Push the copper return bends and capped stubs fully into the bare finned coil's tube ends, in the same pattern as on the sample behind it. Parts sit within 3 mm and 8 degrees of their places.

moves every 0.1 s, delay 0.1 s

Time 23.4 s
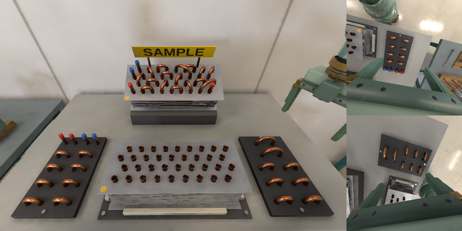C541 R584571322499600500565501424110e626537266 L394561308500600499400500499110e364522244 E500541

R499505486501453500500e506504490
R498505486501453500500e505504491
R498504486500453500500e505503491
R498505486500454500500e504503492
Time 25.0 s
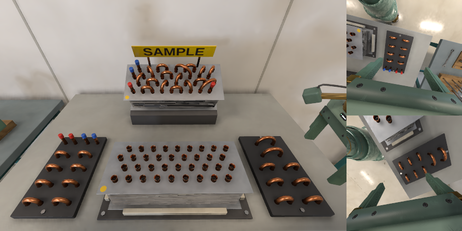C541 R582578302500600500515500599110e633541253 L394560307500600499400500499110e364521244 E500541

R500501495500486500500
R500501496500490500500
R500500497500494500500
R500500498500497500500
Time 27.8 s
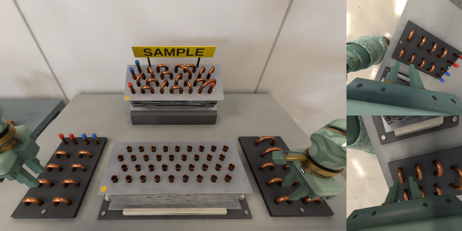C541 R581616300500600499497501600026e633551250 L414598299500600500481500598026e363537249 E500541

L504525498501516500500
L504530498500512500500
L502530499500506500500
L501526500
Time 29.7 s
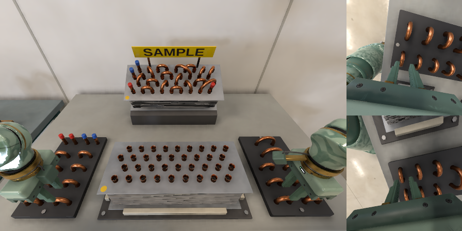C541 R581616300500600499497501600026e633551250 L415616298500600500499500600026e364541252 E500541

L501502497
L501504496
L501506496
L501509497
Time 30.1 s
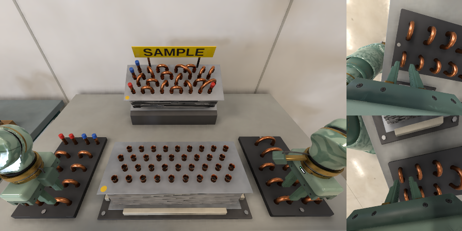C541 R581616300500600499497501600026e633551250 L415618297500600500499500600026e363541252 E500541

L501511498
L500511499
L500510500
L500508500500501500500
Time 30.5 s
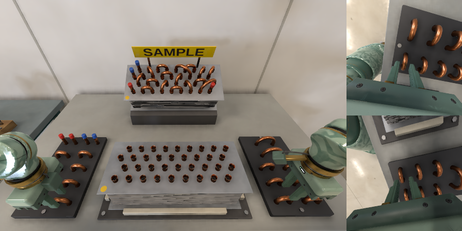C541 R581616300500600499497501600026e633551250 L415623297500600500499500600026e364543253 E500541

L500505499
L500503499500500500500
L500502500
L500501500
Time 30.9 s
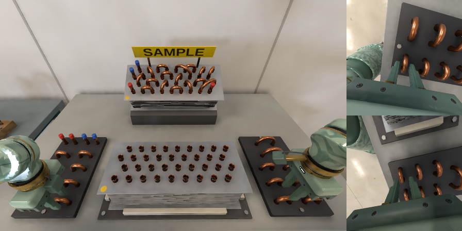C541 R581616300500600499497501600026e633551250 L416625297500600500500500600026e364543254 E500541

hold
L500499499500500500474
hold
hold
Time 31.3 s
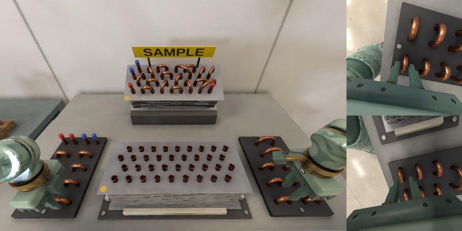C541 R581616300500600499497501600026e633551250 L416625297500600500500500600012e364543254 E500541

L500500500
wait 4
L500492500
L500483500
L500473499
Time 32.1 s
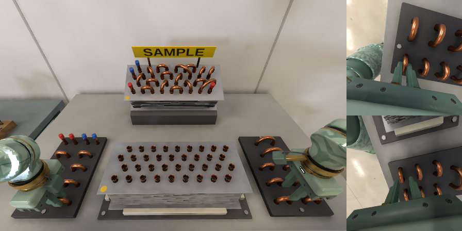C541 R581616300500600499497501600026e633551250 L415623297500600500500500600011e364542252 E500541

L501465499
L504463499
L507463500
L509465501
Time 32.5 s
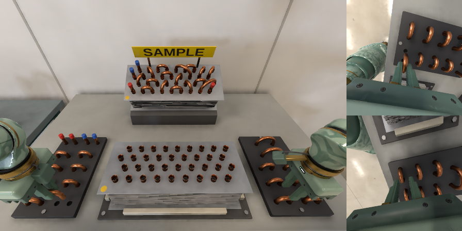C541 R581616300500600499497501600026e633551250 L417608297500600500500500600011e363539250 E500541

L512468500
Re500500500 L515471500e506483512
L517473501
L520475501
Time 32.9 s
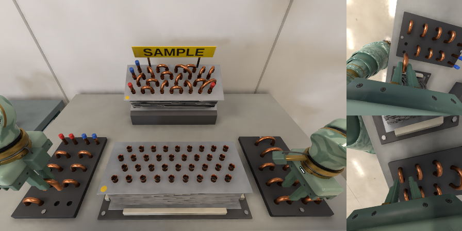C541 R581616300500600499497501600026e633551250 L422594297500600500500500600011e365532255 E500541

L523477501
L527480501
L530482501
L532484502
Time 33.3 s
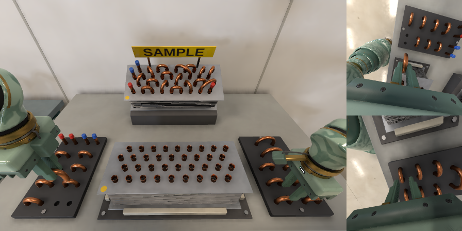C541 R581616300500600499497501600026e633551250 L433585298500600500500500600011e371524264 E500541

L534486502
L537489502
L539491502
L542493502
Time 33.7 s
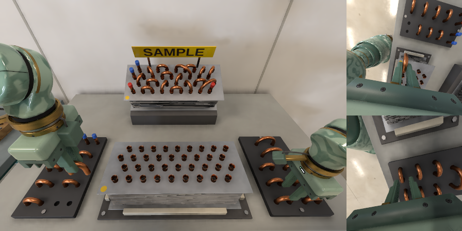C541 R581616300500600499497501600026e633551250 L448580299500600500499500600011e383516276 E500541

L545496502
L549498503
L552499504
L554499503e551488523
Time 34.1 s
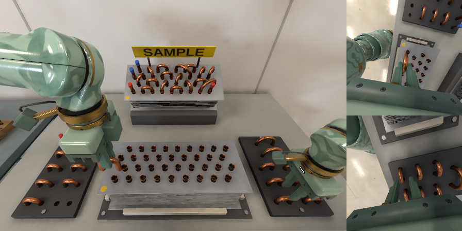C541 R581616300500600499497501600026e633551250 L468578300499600499500501600011e402510289 E500541

L554500503
L552500503501499499500
L549501503
L539503503
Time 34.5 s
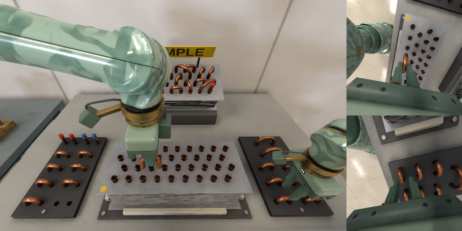C541 R581616300500600499497501600026e633551250 L491578302499600500499500600011e424507296 E500541

L528506502
L515507501
L506506501
L502504501
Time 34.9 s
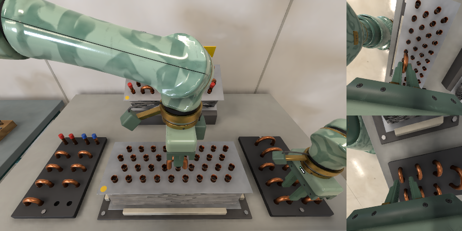C541 R581616300500600499497501600026e633551250 L502581302500600500499500600011e432509298 E500541

L500503500
hold
hold
hold
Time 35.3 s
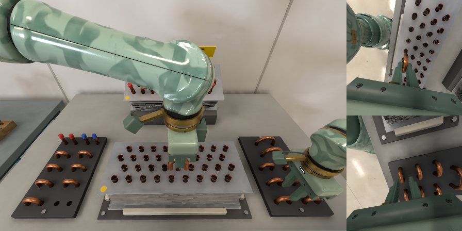C541 R581616300500600499497501600026e633551250 L502582302500600500499500600011e432509298 E500541

R499500498500501500500 L500505500
R499501496 L501512500
R500504495501501499500 L501518501
R500506495 L500520501
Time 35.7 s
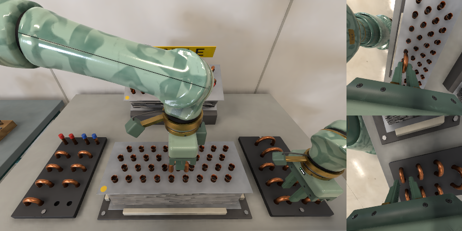C541 R581617299500600500499500600026e633551250 L502587303500600500499500600011e433512299 E500541

R500508496500501500500 L500519500
R500509498 L500515499
R500509499 L500512499
R500509499 L500509500
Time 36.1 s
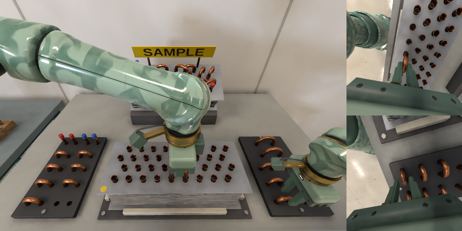C541 R581621298500600500500500600026e633552249 L502594303500600500499500600011e434516301 E500541

R500507499 L500508500
R500505500 L500507500
R500503500 L499506500
L499505500
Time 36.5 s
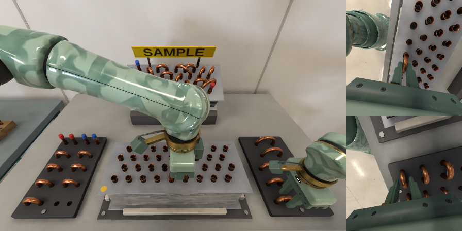C541 R581624298500600500500500600026e633553250 L502597303500600500499500600011e434519302 E500541

R499500499
hold
R500500500500500500474
hold
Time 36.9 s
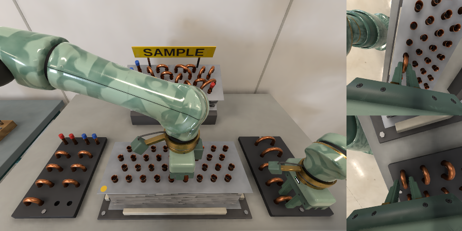C541 R581624298500600500499500600012e633553250 L502597303500600500499500600011e434519302 E500541

hold
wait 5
R500491500 L500502499500500500510
R499482500 L500500499500500500507
R498471500 L500493500
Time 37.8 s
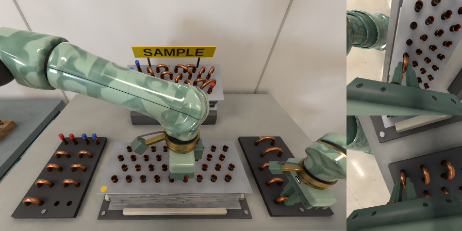C541 R581621298500600500500500600011e633552249 L502597303500600500499500600021e434519302 E500541

R498463500 L499483500
R496461501500499500500 L496476499
R493462501500497500500 L491473498
R489464502499493500500 L479478498
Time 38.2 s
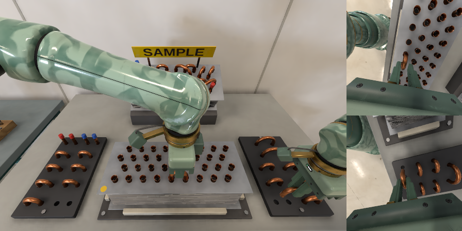C541 R580606298500600501498499600011e633548250 L501590303500600500499500600018e431513300 E500541

R487467503499490500500 L467486498500500500503
R484470504500488500500 L455493497
R481473504500488500500 L448497497
R477475504500487500500 L445499497
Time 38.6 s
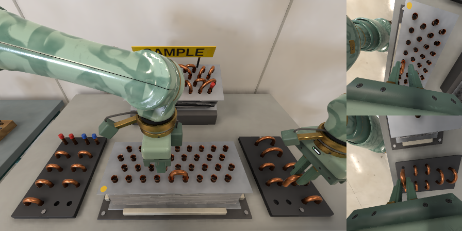C541 R574592300500600501483499599011e631545257 L486584302501600501499499600021e412511294 E500541

R475477505500487500500 L444500496
R472480506499487500500 L444500496
R470482506499487500500 L444500496499500501503
R467485507500486500500 L443501496
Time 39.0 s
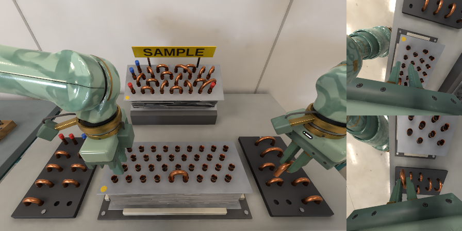C541 R563583302500600500464500593011e624542270 L462584300501600501499499600022e389515283 E500541

R464488507500485500500 L444501496
R461491508500485501500 L445502496
R458493509500484501500 L445504497
R455496509500483500500 L447506497
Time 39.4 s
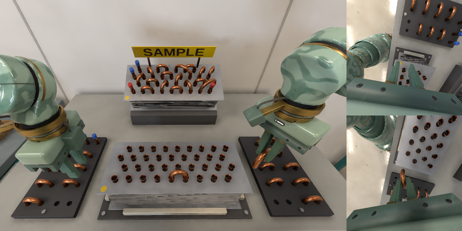C541 R547578305500600500444501583011e612539285 L438585299501600500499500600024e371524264 E500541

R453497509501482500500 L450508497
R451499510501481501500 L454510497
R451500510500481501500e456499525 L458512497
R450500511500483501500 L461514497
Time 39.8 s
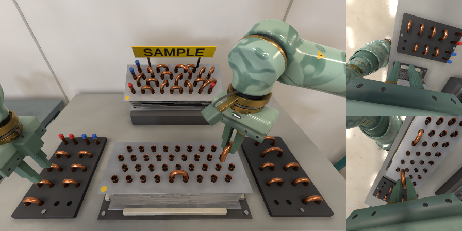C541 R526577310501600500423501564011e593536297 L417588298501600500499500600024e363535248 E500541

R451501510500485501500 L464516498
R460503508501491501500 L469518498
R471505506501496501500 L473520498
R484507504 L478521498
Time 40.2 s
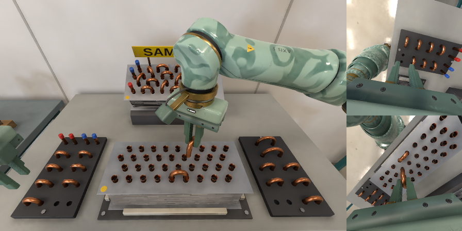C541 R507578313501600499413501549011e576535303 L403596297501600500499501600024e361541237 E500541

R493507502 L482523499
R498505500 L486525499
R500503500 L489526499
L493526499
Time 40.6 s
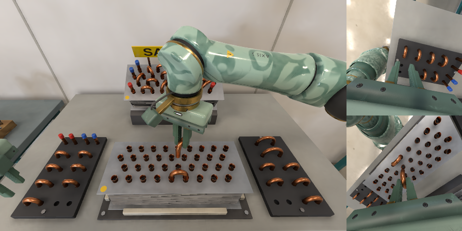C541 R504580314500600500413500549011e575536303 L395606296500600499499501600024e360544234 E500541

L497524500
L499516500
L500510499
L500505500
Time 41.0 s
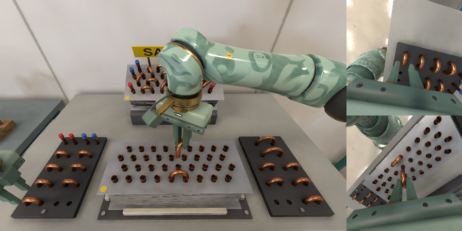C541 R504580314500600500413500549011e575536303 L394615296500600499499501600024e360544235 E500541

L501503500
hold
hold
hold
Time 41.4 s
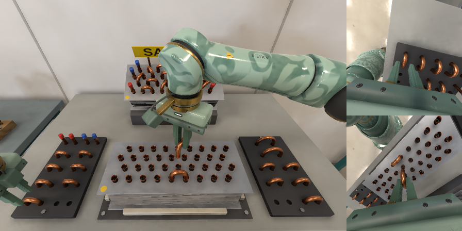C541 R504580314500600500413500549011e575536303 L394617296500600500499500600024e360544235 E500541

R501505499 L500503500501500500500
R502512500 L501508500
R502518501 L501512500
R502520500500501500500e501517500 L501514500
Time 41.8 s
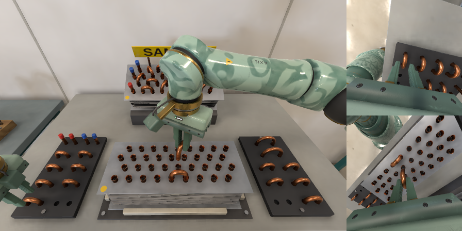C541 R504585314500600499413500549011e575539304 L394620296500600500499500600024e360544236 E500541

R501518500 L500512500
R500515499 L500509500
R500512499 L500505499
R500509500 L500502499500500500475
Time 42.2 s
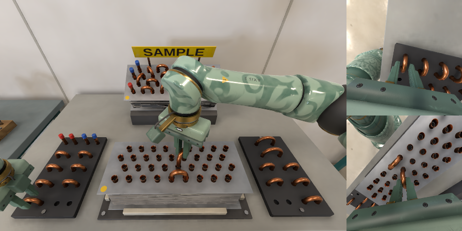C541 R504592315500600500413500549011e576545303 L394625296500600500499500600024e360545238 E500541

R500508500
R500508499 L501500500
R500506499
R500505499
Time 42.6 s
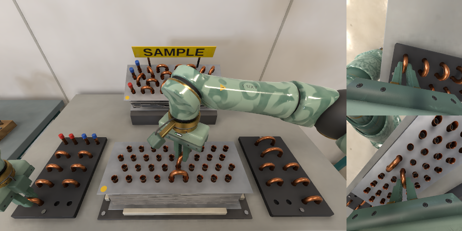C541 R504596315500600500413500549011e576547303 L394625297500600500499500600012e360545238 E500541

hold
hold
hold
R501502499500500500510 L500492500
R501499499500500500507 L500483500
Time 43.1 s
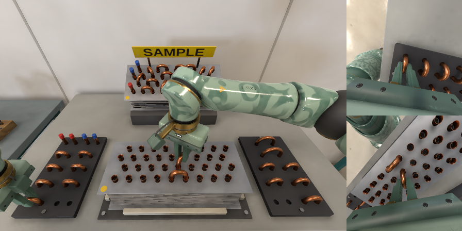C541 R504596315500600500413500550016e576547303 L394625296500600500499500600012e360545237 E500541

R500491500 L500473499
R501483499 L502466499
R505477498 L504464500
R512475498500502500500 L507465501500500500500
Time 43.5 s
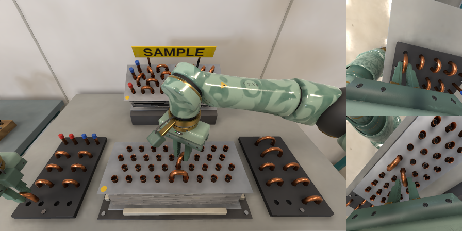C541 R505592314500600500413500549018e577543303 L395612297500600501499499600012e360544234 E500541

R524481496499506500500 L510467502
R537488494499509500503e533498490 L513469503
R547494492500512500500e543503484 L516472503
R553498491500515500500e548504478 L518474504
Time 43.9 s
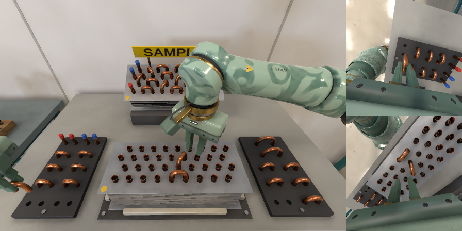C541 R517584312500600500418500558021e590541299 L399598298500600501499499600012e360542237 E500541

R554499490500517499500e548503474 L521476504
R555500489499517499500e548503469 L524477505
R555500490499517499500e546503465 L527480506
R555501490500517499504 L529482506
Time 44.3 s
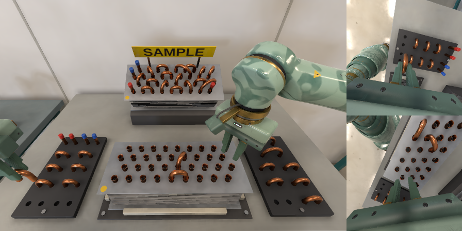C541 R540584309500600500435500576021e611543285 L409588300500600501499499600012e362536246 E500541

R555502490500517499500 L532484506
R554503490499517500500 L534486507
R553505490499516500500 L537488508
R551507491500516499500 L539489509
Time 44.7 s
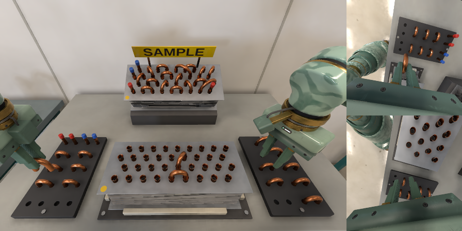C541 R563585305499600500456500590025e627543266 L423582303500600500499500600012e368529260 E500541

R547509492500515499500 L543491509
R542511492500513499500 L545493510
R538513493500512499500 L548496511e532481536
R535514494500512499500 L550497511
